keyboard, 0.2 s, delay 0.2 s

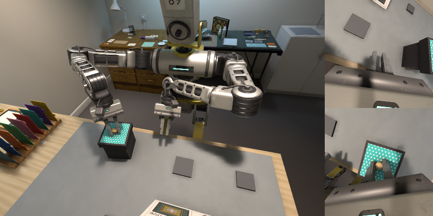R -229 490 407, 10 96 -26, -91 -2 -42, 20. L -28 540 430, -20 78 -59, -98 -17 9, 14. Base. Camera 634, -5 68 73, 100 7 0

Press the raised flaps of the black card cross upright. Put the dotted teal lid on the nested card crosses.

R> d1 f7 s2 k1 l1 x10
